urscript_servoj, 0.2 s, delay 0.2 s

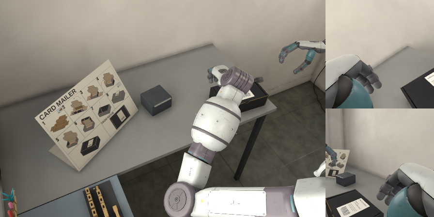R joints 43 27 14 101 81 -87 -12, 689 -305 203, -1 63 -77, 83 43 35, 62, tips 21 17 153, 30 99 155, 6 99 155. L joints 64 38 -38 123 31 -84 44, 704 103 222, 18 -11 -98, -97 16 -20, 80, tips 21 -8 153, 30 -108 155, 5 -108 155. Torso joints 486. Base. Camera 42 733 1081, 59 -31 -75, -47 -88 0
servoj([0.7476, 0.4673, 0.2457, 1.7615, 1.4053, -1.5201, -0.2106]) # right
rq_move(122) # right
set_thumb([0.021, 0.017, 0.153]) # right
set_index([0.030, 0.099, 0.155]) # right
set_middle([0.006, 0.099, 0.155]) # right
servoj([1.1141, 0.6603, -0.6693, 2.1480, 0.5495, -1.4711, 0.7715]) # left
rq_move(83) # left
set_thumb([0.021, -0.008, 0.153]) # left
set_index([0.030, -0.108, 0.155]) # left
set_middle([0.005, -0.108, 0.155]) # left
set_torso([0.486])
set_base([0.000, 0.000, 0.0000])

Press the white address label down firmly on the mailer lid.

halt
